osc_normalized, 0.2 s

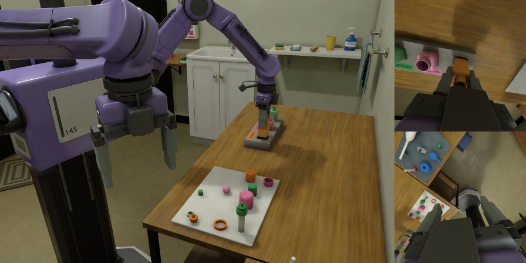R 556 -149 329, 0 0 -100, -36 -93 0, 94. L 354 586 103, 0 0 -100, 29 -96 0, 38. Base. Camera 921 -404 595, -62 66 -43, 74 67 -3

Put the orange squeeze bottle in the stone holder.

[0.000, 0.000, 0.000, 0.000, 0.000, 0.000, -1.00, 0.003, -0.001, -0.075, 0.000, 0.000, 0.000, 0.26, 0.000, 0.000, 0.000]
